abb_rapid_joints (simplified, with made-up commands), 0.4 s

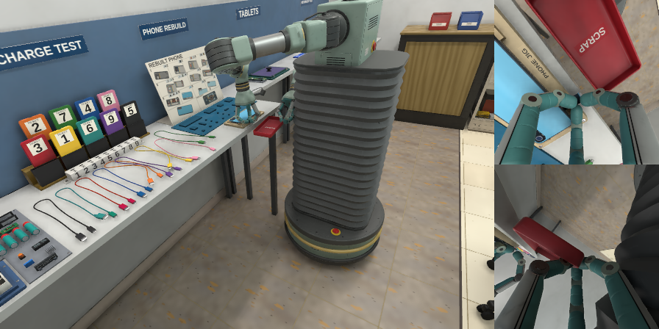R joints 20 15 -68 126 59 -81 -85, 230 149 789, -2 76 -65, -99 -11 -10, 0, tips 0 -10 145, 5 4 144, -6 3 144. L joints 87 57 -113 125 -125 87 -139, 343 274 813, -13 1 -99, -99 5 13, 7, tips 0 15 133, 8 -4 132, -10 -5 132. Torso joints 351. Base. Camera -300 1203 1310, 50 -68 -54, -83 -55 -8
T_ROB_R: MoveAbsJ [20.0,15.1,-68.3,126.4,59.4,-81.0,-85.0], v10, fine, tool0;
T_ROB_R: g_MoveTo 0.0;
T_ROB_R: Set_thumb [0.0,-9.6,145.5];
T_ROB_R: Set_index [4.6,4.2,143.9];
T_ROB_R: Set_middle [-5.7,3.5,144.2];
T_ROB_L: MoveAbsJ [86.8,56.7,-113.1,125.0,-125.1,87.2,-139.3], v10, fine, tool0;
T_ROB_L: g_MoveTo 6.9;
T_ROB_L: Set_thumb [0.0,14.7,132.8];
T_ROB_L: Set_index [7.8,-3.7,131.7];
T_ROB_L: Set_middle [-9.6,-5.4,132.4];
Set_torso [350.9];
Set_base [0.0,0.0,0.0];

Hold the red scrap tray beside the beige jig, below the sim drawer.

T_ROB_R: MoveAbsJ [22.9,9.1,-73.5,122.2,52.4,-81.2,-76.3], v150, fine, tool0;
T_ROB_R: g_MoveTo 17.4;
T_ROB_R: Set_thumb [0.0,10.9,132.6];
T_ROB_R: Set_index [-17.2,-9.9,125.0];
T_ROB_R: Set_middle [17.1,-10.5,125.3];
T_ROB_L: MoveAbsJ [86.8,56.6,-113.0,124.9,-125.1,87.2,-139.3], v10, fine, tool0;
T_ROB_L: g_MoveTo 5.0;
T_ROB_L: Set_thumb [0.0,12.4,131.8];
T_ROB_L: Set_index [7.3,-4.5,131.5];
T_ROB_L: Set_middle [-8.7,-5.1,131.4];
